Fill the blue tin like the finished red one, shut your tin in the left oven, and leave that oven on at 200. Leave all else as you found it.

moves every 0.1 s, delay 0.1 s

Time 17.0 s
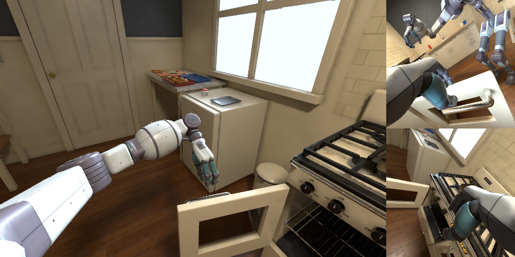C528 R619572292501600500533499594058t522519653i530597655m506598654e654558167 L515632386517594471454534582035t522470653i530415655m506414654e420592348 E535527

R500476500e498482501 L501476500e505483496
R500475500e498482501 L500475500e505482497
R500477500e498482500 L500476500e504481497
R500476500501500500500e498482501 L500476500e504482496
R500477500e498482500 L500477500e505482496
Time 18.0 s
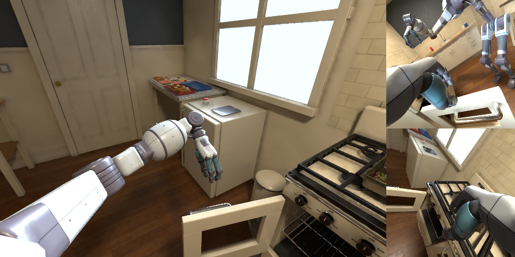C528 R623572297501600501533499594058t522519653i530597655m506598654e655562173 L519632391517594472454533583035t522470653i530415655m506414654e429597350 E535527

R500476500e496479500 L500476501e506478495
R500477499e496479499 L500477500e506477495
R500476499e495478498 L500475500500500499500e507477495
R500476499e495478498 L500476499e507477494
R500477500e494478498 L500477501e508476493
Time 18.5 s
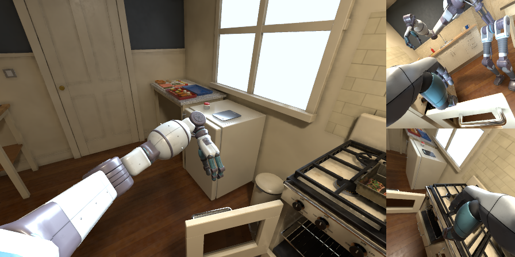C528 R626573302501600501533499594058t522519653i530597655m506598654e657566177 L522633396518594471455534583035t522470653i530415655m506414654e435601353 E535527

R499479500e494478498 L500479500e509475493
R500479500e493479497 L500480500e510475492
R500479500e492479497 L500479500e511474491
R500480500e491480497 L500480499e514474490
R500485500e490482496 L499485499e515473488
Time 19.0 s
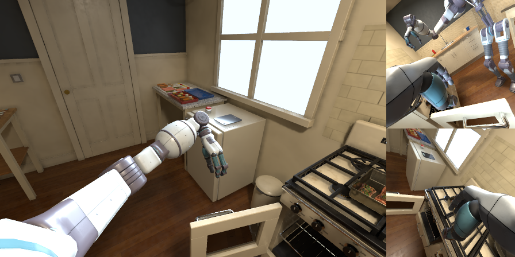C528 R631576309501600501533499594058t522519653i530597655m506598654e659569184 L528636404518594471455534582035t522470653i530415655m506414654e445603356 E535527

R500490500e490486496 L499491498500500501500e516476488
R501497501499500500500e492494499 Le514484491
R501503501e496502502 L500503498499500502500
R501505501499500501500e499506503 L500505499
R500500501 L500501501
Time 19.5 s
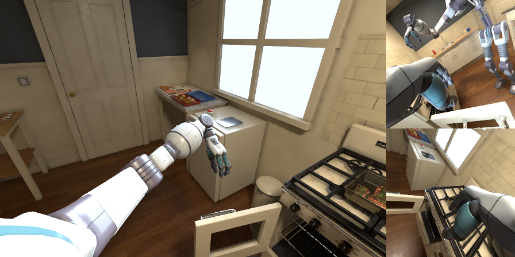C528 R637582317500600500533500594058t522519653i530597655m506598654e660573191 L532642411517594470454534582035t522470653i530415655m506414654e457602359 E535527

hold
hold
hold
hold
L501498501
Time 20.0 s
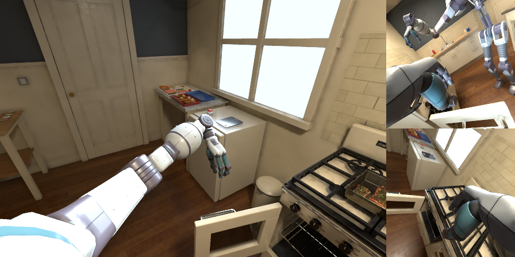C528 R636582317500600500533500594058t522519653i530597655m506598654e659573191 L532642410516594470454534582035t522470653i530415655m506414654e457602359 E535527

L501501500
L501504498
L501506495e501508496
L501509494500499501500
L501512492
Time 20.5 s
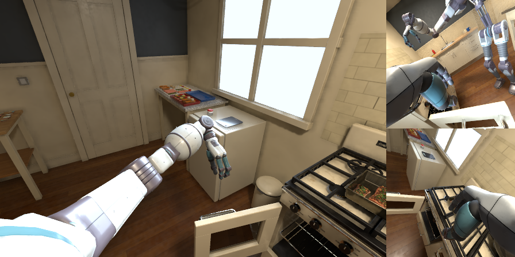C528 R636582317500600500533500594058t522519653i530597655m506598654e659573191 L532644409516594470454534582035t522470653i530415655m506414654e457604358 E535527

L500516492500498502500
L501517490500498502500
L501519488500498502500e494517490
L501521486500498501500e493520488
L500524484500497502500e492521487
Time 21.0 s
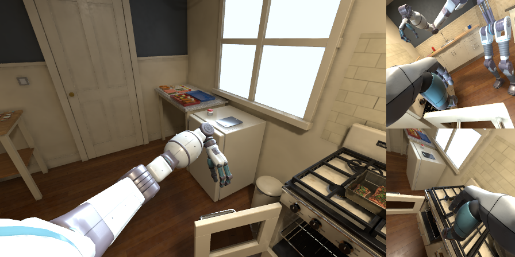C528 R636582317500600500533500594058t522519653i530597655m506598654e659573190 L533653404514595471450532581035t522470653i530415655m506414654e454610354 E535527

L500525483501497502500e490521486
L500526481501497502500e489522485
L499529480500496502500e488523483
L498530478500495502500e487524482
L497529477500495502500e486524480
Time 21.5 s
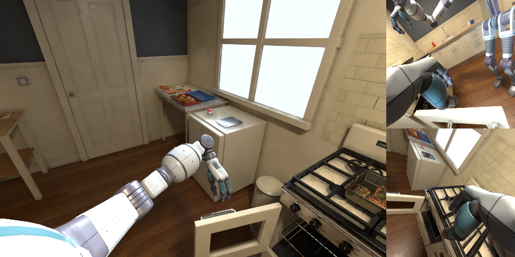C528 R636582317500600500533500594058t522519653i530597655m506598654e659573191 L532667395512595472444530577035t522470653i530415655m506414654e450621347 E535527

L496529475500495502500e485525478
L495530474500495502500e484525477
L495529473501495502500e483525475
L494529472501494502500e481524473
L493529470501494502500e480524471
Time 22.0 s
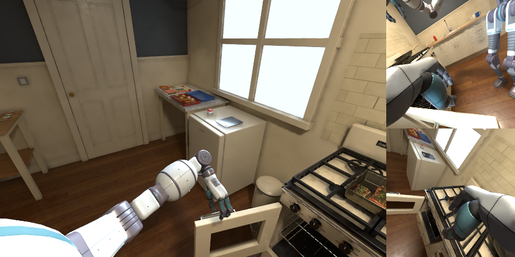C528 R636582317500600500533500594058t522519653i530597655m506598654e659573190 L530682382510596474437527573035t522470653i530415655m506414654e442633336 E535527

L491528469500493502500e479523470
L490526469501493502500e478522468
L489525469501492502500e477521467
L488523469501492502500e476519466
L486522468501492502500e476517465
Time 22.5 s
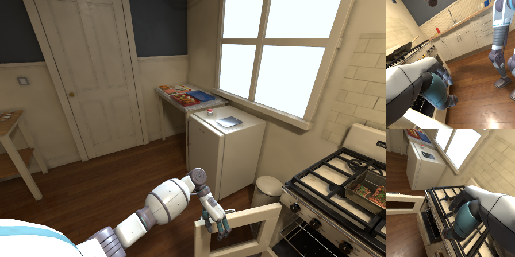C528 R636582317500600500533500594058t522519653i530597655m506598654e659573190 L526695367509597477427523564035t522470653i530415655m506414654e431644321 E535527

L486520468501492501500e475515464
L485518468501492501500e474514463
L484516468501492502500e474512463
L483513469501491502500e474510462
L483510471502491501500e474507462
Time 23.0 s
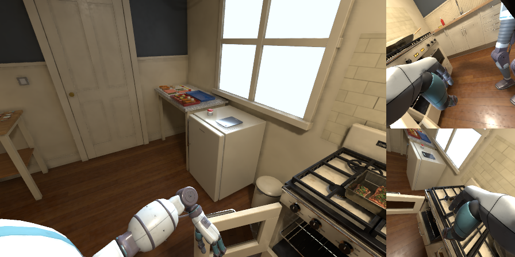C528 R636582317500600500533500594058t522519653i530597655m506598654e659573190 L518704351509598480418519554035t522470653i530415655m506414654e419652302 E535527

L481510470502491501500e473505462
L481508471502492501500e473503463
L481504473502491501500e474501464
L481503474501491502500e475499464
L481501474501492502500e476498464
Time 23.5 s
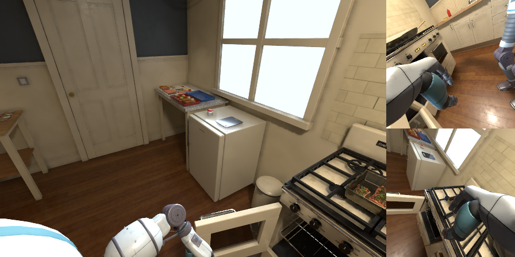C528 R636582317500600500533500594058t522519653i530597655m506598654e659573190 L509708337510598485410515540035t522470653i530415655m506414654e405654283 E535527

L482499476502492501500e476496466
L482498476502492501500e476494466
L482496478502492501500
L483494479502493501500
L483495480502493501500
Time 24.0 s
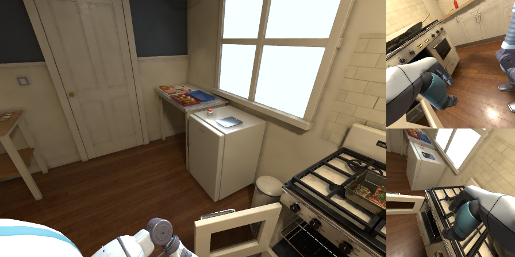C528 R636582317500600500533500594058t522519653i530597655m506598654e659573191 L500707325509599489405512528035t522470653i530415655m506414654e394652266 E535527

L485494481502494500500
L486492483502494500500
L486492484502495501500
L487491486502495501500e483488479
L488491487502495500500e483487481
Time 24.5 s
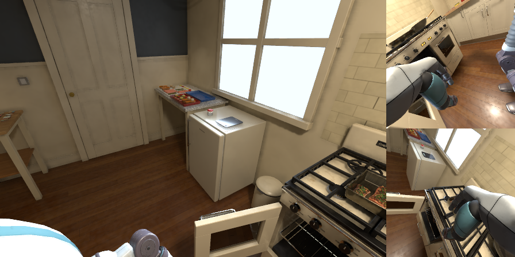C528 R636582317500600500533500594058t522519653i530597655m506598654e659573191 L492703317509599494402510518035t522470653i530415655m506414654e384647252 E535527

L489491488502495500500e485488482
L490492488502496500500e488489483
L492492490501497500500e490491486
L493492492501497500500e491491488
L493495492501497501500
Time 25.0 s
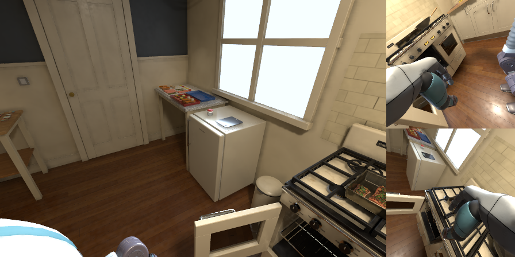C528 R636581317500600500533500594058t522519653i530597655m506598654e659573191 L487699311509600497401510511035t522470653i530415655m506414654e377641243 E535527

L495494495
L496496495501499500500
L497496497501499500500
L498498498
L499499499
